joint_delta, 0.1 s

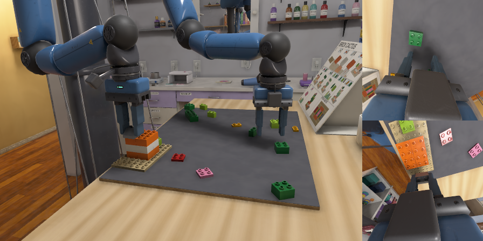R joints -10 -12 118 0 -106 -96, 339 -166 107, 0 1 -100, 96 28 0, 30. L joints -8 22 67 0 -90 -47, 546 147 55, 0 1 -100, -82 -57 0, 49. Torso joints 832. Base. Camera 867 -552 321, -66 70 -29, 74 67 -5

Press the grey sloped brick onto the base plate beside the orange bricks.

R517493499498504447470 L492569386503547515500 B500500500
